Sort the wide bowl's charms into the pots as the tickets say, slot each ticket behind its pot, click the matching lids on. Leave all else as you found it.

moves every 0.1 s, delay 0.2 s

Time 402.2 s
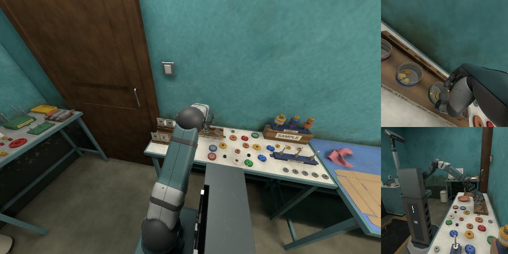C539 R525665439500600500534500594008t517530607i518564608m507543572e493569339 E421539

R492491493499496498500
R485490487499493496500
R477494480499489494500
R471497475498486493500
R468499473498485492500
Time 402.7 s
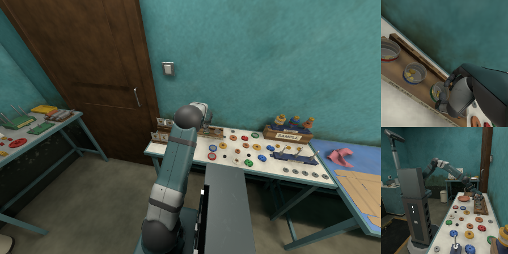C539 R520662435505600499526499597008t517530606i518564608m506543574e489563334 E421539

R468500473498485492500
R469501473497485492500
R470504474498485493500
R472508477498486493500
R478513482498489495500
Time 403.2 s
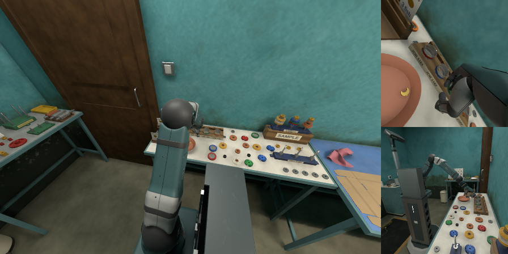C539 R504662421520598500497501600008t517530607i518564608m506543574e482553324 E421539

R485518488499493497500
R491516494
R496508498500499500500
hold
R500500500
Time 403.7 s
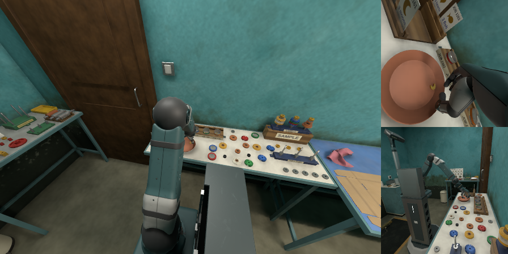C539 R496669413527596502483503598008t517530607i518564608m506543574e480553324 E421539

hold
R501503498498500500500t500501499i500498499
R502508494496500500500t501504498i501496498m500500498
R502512494496500501500t500501499i500498499m500500501
R501514497497501501500t500503499i500497499m500500499
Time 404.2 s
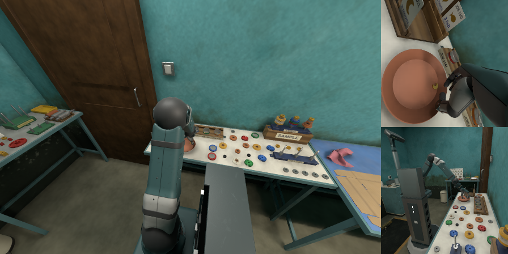C539 R496671412527596499483506598007t517531606i518562607m506543573e480554325 E421539

R500512499t500502500m500500497
R500508500500500500500
R500503500t500499501i500500501m500501502
R500502499m500500502
Ri499502502m500500502
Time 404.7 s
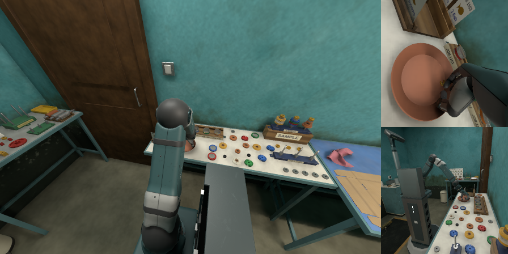C539 R497676411526597497483508598002t517534605i518560606m506543570e481556328 E421539

R499502498m500500502
R497502495
R495502492499499500500i499502502
R494502490
R494502490499499500500
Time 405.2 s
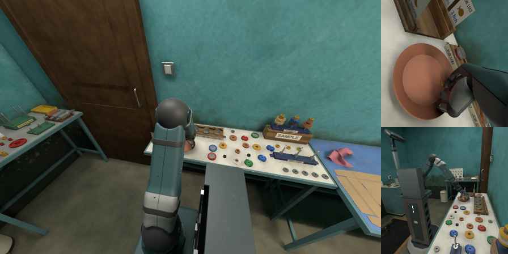C539 R495676410526597497483508598005t517533606i518561607m506543574e480555327 E421539

R496501492
R499497496i500501501
R500493500500501501500
R501490502501504502500i500499500
R501492502502507504500i500499499
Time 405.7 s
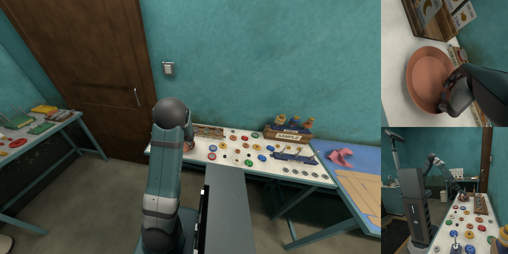C539 R493674407525597497483508598005t517533606i518562609m506543574e479553324 E421539

R501496503502511507500
R501498504502513508500
R501499504503513509500
R501499503503513508500
R501499503503512508500
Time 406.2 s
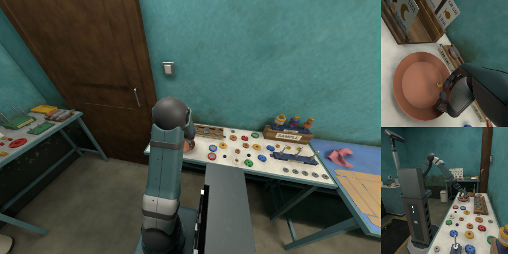C539 R493672409512599497502503600005t517532606i518562608m506543574e479553324 E421539

R501499503502510507500
R500500502502508505500
R500500501501505503500
hold
R500500500500501500500
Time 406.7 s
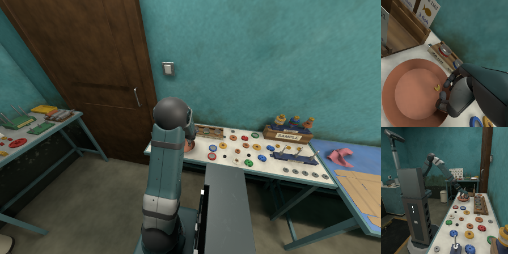C539 R493672410501600500518500598005t517532606i518562608m506543574e480553324 E421539

hold
R500500500500500500500
R500500500500498498500t500496501i499504500
R499500501500494496500
R498501502501491493500t500496500
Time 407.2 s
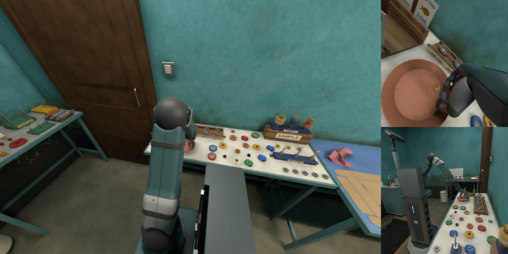C539 R493672410500600500519500598005t517532606i518562608m506543574e480553324 E421539

R497501503501488491500i500501500
R497501503501486490500
R497501503501485489500
R497502503501485489500
R497502502501485489500
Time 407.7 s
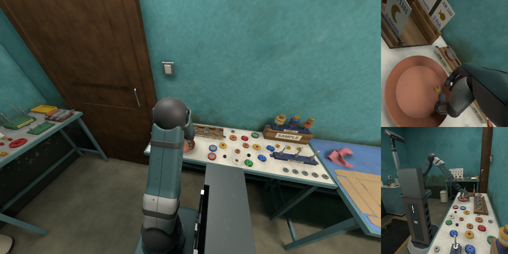C539 R493672412517598504495497600012t517528606i517566608m506543574e479553325 E421539

R497501502501486489500
R498501502501488490500
R498504502500491492500
R499509501500494495500
R499510501500497497500
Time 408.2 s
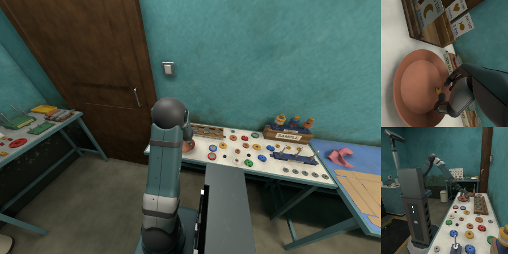C539 R492673413534593511471500596012t517528606i518566608m506543574e478554326 E421539

R499508500
R500504500
R500501500500500500500
hold
hold
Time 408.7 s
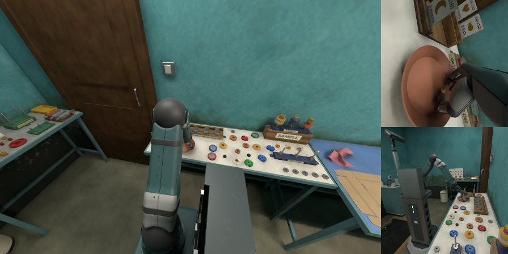C539 R492677413536592512468500595012t517528606i518566608m506543574e478556328 E421539

Rt500505500i500495500
hold
Ri501495500
Ri501494500
Rt500501500i501494500
Rt500498500i500499499
Rt500501498i500498497m500500499
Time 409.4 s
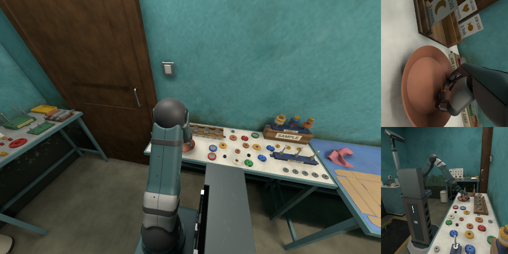C539 R492677413536592512468500595004t517532607i518560609m506543574e478556328 E421539

Rt500502498i500498497m500500497
Rt501504498i501496498
Ri501496499m500500497
R500499500t500503499m500500497
Rm500500497
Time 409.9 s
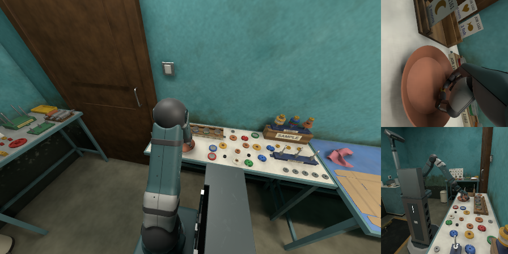C539 R492677413536592512468500595004t518532606i518560608m506543571e478556328 E421539

Rm500500497
hold
Rt500503499i500496498m500500497
Ri500496499m500501498
Rm500501498
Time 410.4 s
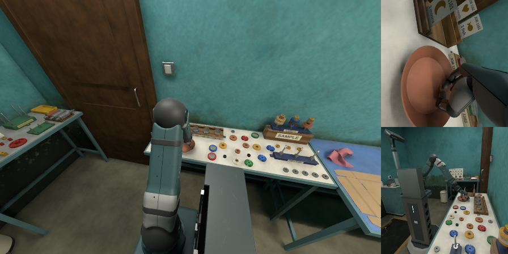C539 R492676413536592512468500595002t518533606i519557607m506543567e478556328 E421539

R500498500
R500496500
R500489500500501501500
R500479500500503502500
R500472505500505505500
